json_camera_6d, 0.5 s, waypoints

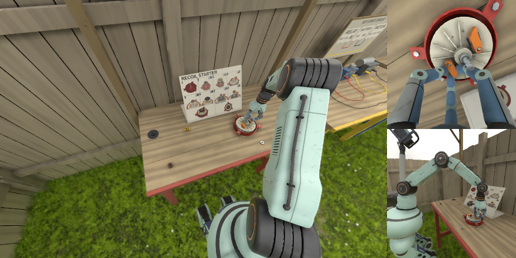R 370 -70 847, -8 59 80, -77 -55 33, 15, tips 0 -15 146, 16 10 148, -13 6 146. Base. Camera 1492, 0 -59 -81
{"arm": {"position": [0.370, -0.070, 0.847], "rotation": [-0.634, 0.591, -0.499, -0.770, -0.546, 0.331], "gripper": 0.015, "thumb": [0.000, -0.015, 0.146], "index": [0.016, 0.010, 0.148], "middle": [-0.013, 0.006, 0.146]}, "base": [0.000, 0.000, 0.000]}

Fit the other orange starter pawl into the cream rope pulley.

{"arm": {"position": [0.370, -0.070, 0.847], "rotation": [-0.634, 0.591, -0.499, -0.770, -0.546, 0.331], "gripper": 0.027, "thumb": [0.000, -0.020, 0.146], "index": [0.020, 0.012, 0.147], "middle": [-0.017, 0.008, 0.146]}, "base": [0.000, 0.000, 0.000]}
